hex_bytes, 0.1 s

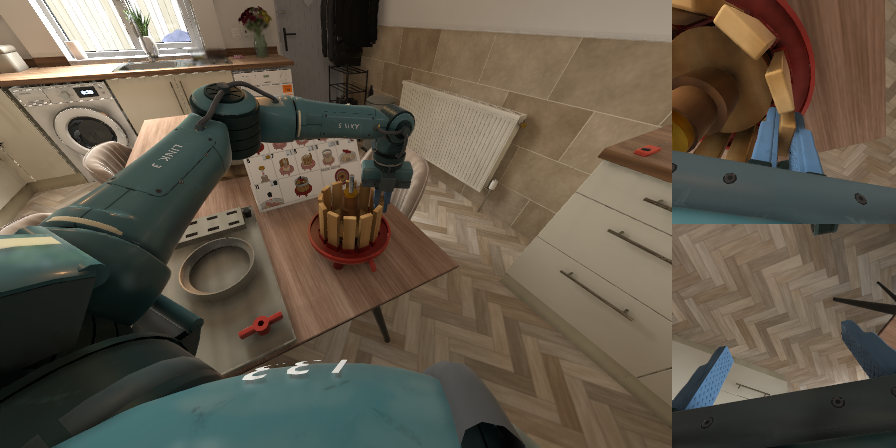R 447 164 33, 0 100 0, -90 0 43, 110. L 116 367 459, 0 100 -1, 100 0 -8, 11. Base. Head 26 43. Camera 506, 0 68 73, 100 0 0

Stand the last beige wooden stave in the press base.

800800800800800800000800800800800800800BA0800800800800800
